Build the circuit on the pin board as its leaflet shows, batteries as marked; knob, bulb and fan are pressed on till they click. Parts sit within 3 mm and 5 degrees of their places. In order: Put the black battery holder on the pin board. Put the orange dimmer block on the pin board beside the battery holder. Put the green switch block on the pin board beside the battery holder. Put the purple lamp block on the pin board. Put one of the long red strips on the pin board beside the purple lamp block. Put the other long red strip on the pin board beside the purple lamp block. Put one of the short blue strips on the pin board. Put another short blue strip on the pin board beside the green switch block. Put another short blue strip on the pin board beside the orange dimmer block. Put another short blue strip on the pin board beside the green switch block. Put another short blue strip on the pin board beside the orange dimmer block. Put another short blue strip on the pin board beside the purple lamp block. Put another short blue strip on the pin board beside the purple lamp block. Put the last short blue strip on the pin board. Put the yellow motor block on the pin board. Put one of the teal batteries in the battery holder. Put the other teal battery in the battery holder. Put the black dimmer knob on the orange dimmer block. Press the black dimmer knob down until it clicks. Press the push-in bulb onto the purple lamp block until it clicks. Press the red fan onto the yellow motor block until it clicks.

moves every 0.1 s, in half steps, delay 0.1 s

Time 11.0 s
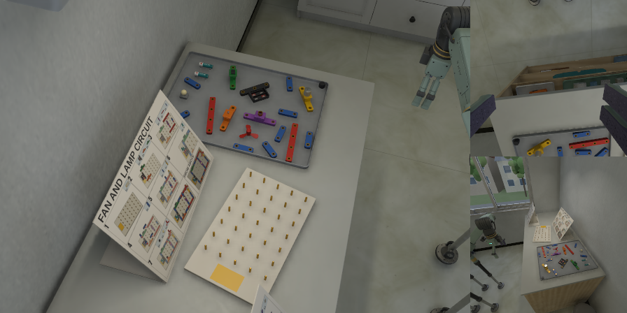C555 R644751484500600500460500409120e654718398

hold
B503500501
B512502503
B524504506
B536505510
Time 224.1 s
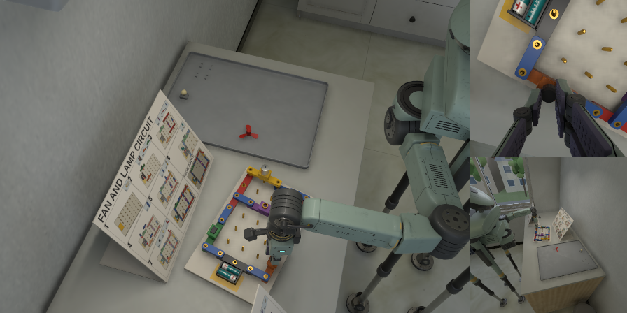C555 R537792374500600500496500600017e626741368

R500502500
R500504500500500500513
R500504500
hold
hold
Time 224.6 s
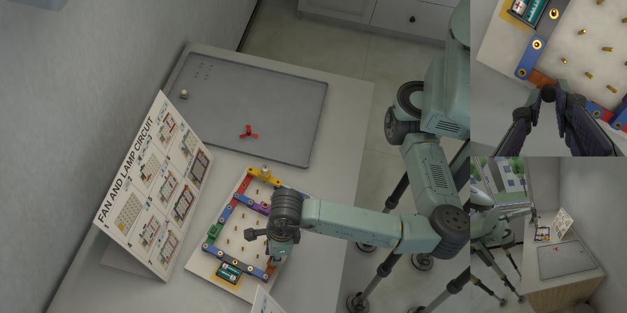C555 R537792375500600500496500600021e626742368

hold
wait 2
R500498500
R500494500
R500492500
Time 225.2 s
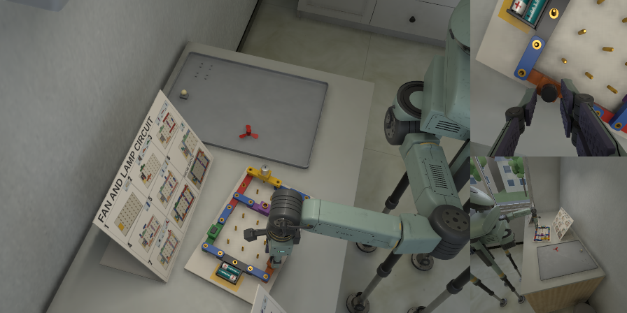C555 R537792375500600500496500600030e626742368

R500492500500500500470
hold
R498498500
R498500500
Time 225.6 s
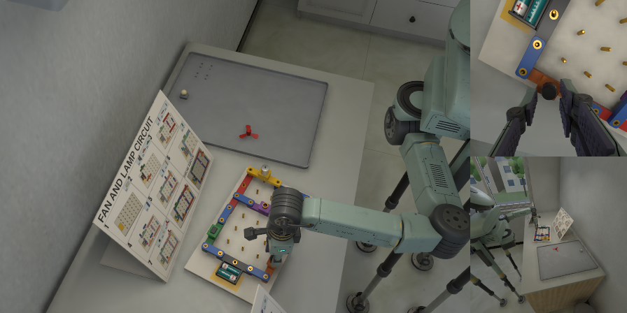C555 R537791374500600500496500600026e626741368

R498502500
R500510500
R500520500
R500526500
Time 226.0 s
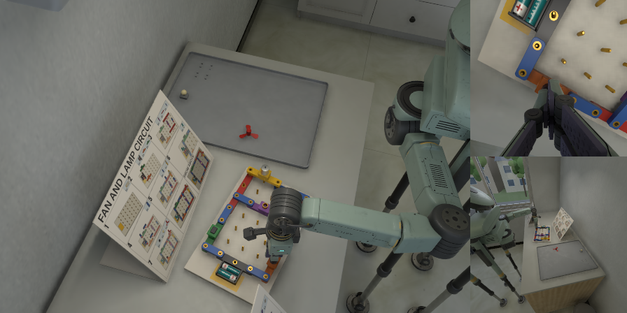C555 R537792375500600500496500600000e626741368

R500534500
R500546500
R500552500
R500554500
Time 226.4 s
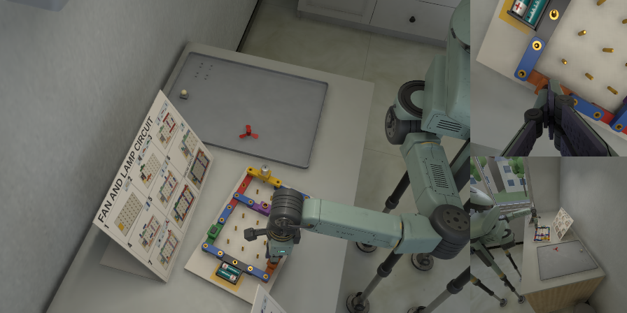C555 R537793375499600499496501600000e626742368

R496506499500500500500
hold
R498506499500500500500
hold
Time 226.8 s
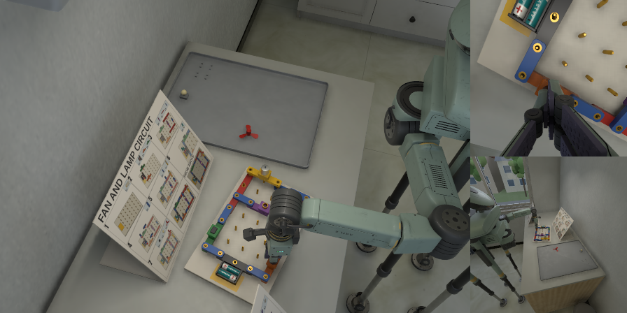C555 R536793374499600499496501600000e626742368

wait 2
R500504500
R500502500
R500500500
R502494500
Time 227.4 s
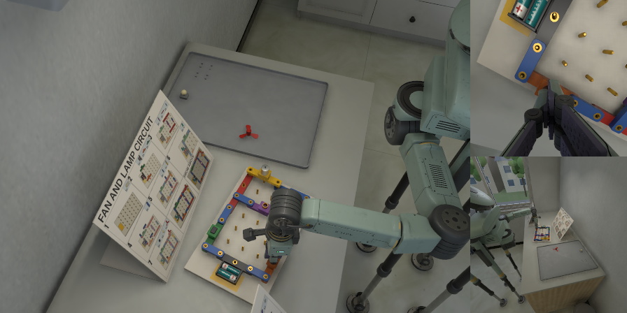C555 R536793374499600499496501600000e626742368

R504484501501500498500
R505482503501500498530
hold
hold
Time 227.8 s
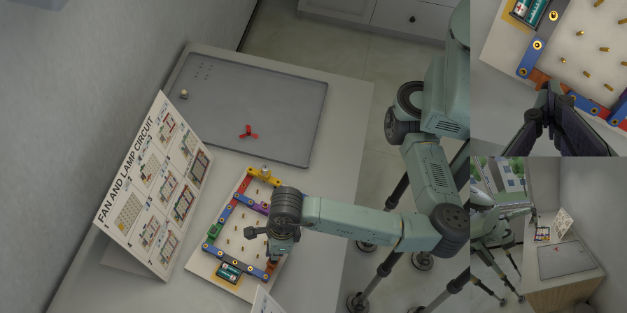C555 R537790375500600500496500600000e626740368

hold
hold
hold
R500500500
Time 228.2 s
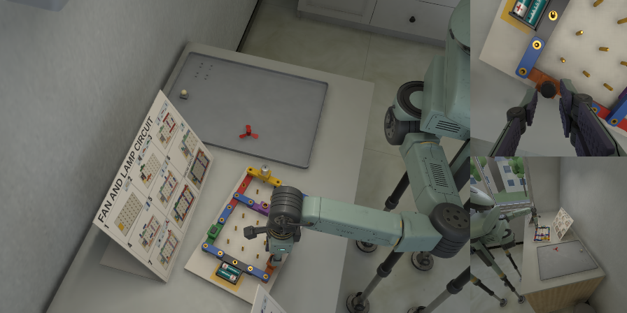C555 R537790375500600500496500600030e626740369

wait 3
R502504500
R502508500
R502510500
R500510500
